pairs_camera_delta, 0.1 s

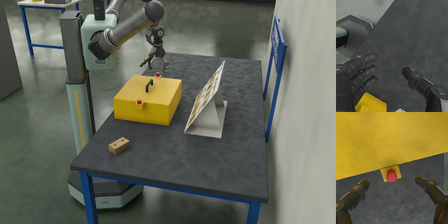R -64 -265 1962, -3 86 52, -91 -23 33, 77, tips 0 -48 145, 23 102 129, 0 47 147, -23 102 129. L -88 -491 2224, 0 88 48, 91 -20 36, 41, tips 0 26 145, 23 -33 146, 0 -32 147, -23 -33 147. Base. Camera 912, 1 -87 -49

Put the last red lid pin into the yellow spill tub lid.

R: position x=-4 y=-26 z=-18 rotation rx=-0.1 ry=+0.0 rz=+0.1 grip=+13 thumb thumb_x=+0 thumb_y=-7 thumb_z=+0 index index_x=+0 index_y=+0 index_z=+0 middle middle_x=+0 middle_y=+6 middle_z=+0 ring ring_x=+0 ring_y=+0 ring_z=+0 | L: position x=+0 y=+0 z=+0 grip=+1 thumb thumb_x=+0 thumb_y=+0 thumb_z=+0 index index_x=+0 index_y=+0 index_z=+0 middle middle_x=+0 middle_y=+0 middle_z=+0 ring ring_x=+0 ring_y=+0 ring_z=+0 | base forward=+0 left=+0 turn_left=+0.0
